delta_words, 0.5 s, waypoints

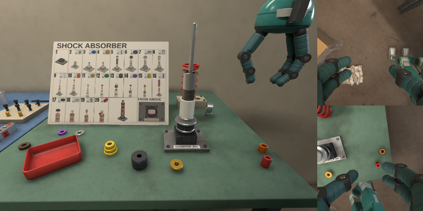R 231 77 316, 0 100 0, 99 0 -14, 37, tips 0 -28 145, 12 27 147, -12 27 146. L -473 -31 -279, 0 100 0, 70 0 72, 60, tips 0 39 145, 12 -38 146, -12 -38 146. Base. Head -46 25. Camera 277, 0 42 91, 100 0 0

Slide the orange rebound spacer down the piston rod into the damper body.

R right 43 down 118 near 7 ccw 1 close 1t500500500i500500500m500500500 L right 0 tipaway 0 open 1t500500500i500500500m500500500 B500500500
